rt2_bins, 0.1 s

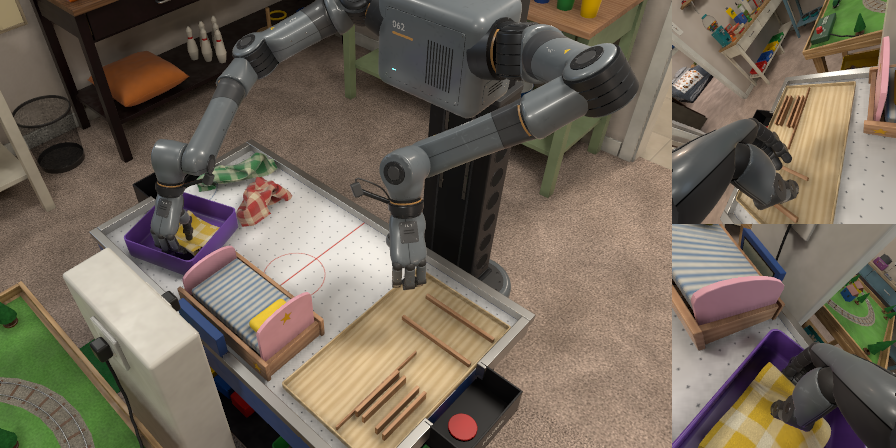R 672 -264 35, -26 -8 -96, 91 31 -27, 17, tips 17 30 123, 25 63 124, 6 63 125, -14 63 121. L 488 241 150, -13 -16 -98, -62 -76 21, 24, tips 17 -26 124, 25 -67 125, 6 -67 125, -14 -68 121. Base. Camera 1137 750 1070, -50 -52 -69, -70 72 -4

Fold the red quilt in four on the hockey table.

0 129 128 129 129 125 128 212 128 129 128 128 128 128 128 128 128 128 128 128 128 128 128 128 128 128 190 128 128 128 128 128 128 128 128 128 128 128 128 128 128 128
